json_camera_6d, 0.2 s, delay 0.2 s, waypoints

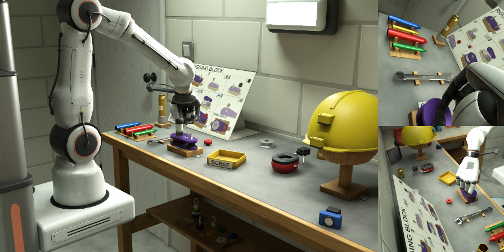R -35 34 1685, 2 97 26, 4 -26 97, 2, tips 24 50 154, 26 82 157, 9 63 89, -14 60 80, -31 59 72. Base. Camera 533, -1 -96 -26
{"arm": {"position": [-0.035, 0.034, 1.685], "rotation": [-0.999, 0.008, 0.045, 0.041, -0.258, 0.965], "gripper": 0.002, "thumb": [0.024, 0.050, 0.154], "index": [0.026, 0.082, 0.157], "middle": [0.009, 0.063, 0.089], "ring": [-0.014, 0.060, 0.080], "little": [-0.031, 0.059, 0.072]}, "base": [0.000, 0.000, 0.000]}

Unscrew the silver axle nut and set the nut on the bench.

{"arm": {"position": [-0.037, 0.034, 1.688], "rotation": [-0.790, 0.166, -0.590, -0.613, -0.203, 0.763], "gripper": 0.000, "thumb": [0.025, 0.056, 0.151], "index": [0.027, 0.073, 0.153], "middle": [0.009, 0.064, 0.089], "ring": [-0.015, 0.061, 0.079], "little": [-0.031, 0.059, 0.073]}, "base": [0.001, 0.000, 0.000]}
